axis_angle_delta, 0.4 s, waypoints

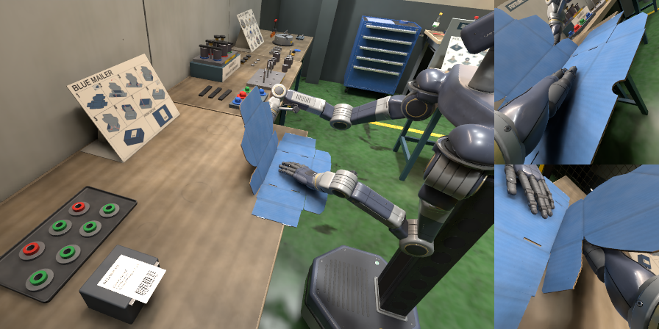R 610 -122 846, 4 20 -98, 15 97 21, 30, tips 56 103 76, 27 143 97, 5 153 102, -18 145 97, -40 124 85. L 418 38 807, 25 -20 -95, -71 63 -32, 30, tips 55 -104 74, 27 -144 96, 5 -154 101, -17 -145 98, -39 -122 86. Base. Camera 424 839 1481, 20 -77 -61, -95 -30 8

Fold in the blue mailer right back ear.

right position: 0.3 0.0 -0.2; rotation: -0.31 0.75 -0.59 0.1; gripper: 2.9; thumb: 0.0 0.1 -0.1; index: 0.0 0.0 0.0; middle: 0.0 0.0 0.0; ring: 0.0 0.0 0.0; little: 0.0 0.1 -0.1
left position: -0.3 0.2 -1.4; rotation: 0.50 0.87 0.00 4.2; gripper: 1.4; thumb: 0.0 0.0 0.0; index: 0.0 0.3 0.4; middle: -0.3 1.5 1.4; ring: -0.1 0.4 0.4; little: -0.1 0.0 0.0
base: 0.0 0.0 0.0
